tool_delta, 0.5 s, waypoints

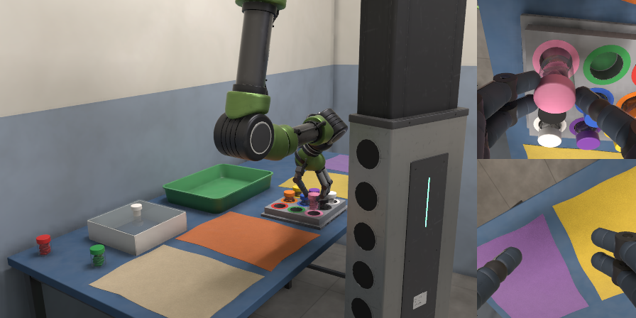R 540 326 1669, -1 100 0, -85 -1 -52, 60, tips 0 -39 145, 12 38 146, -12 38 146. L 208 463 1312, 12 98 17, -81 0 59, 28, tips 0 23 145, 12 -22 146, -12 -22 146. Base. Camera 555, -1 26 97, 100 3 0

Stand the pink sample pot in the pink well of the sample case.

R500500500500500500501t500500499i500500500m500500500 L503499509500500500485t500490497i500508498m500510497 B500500500
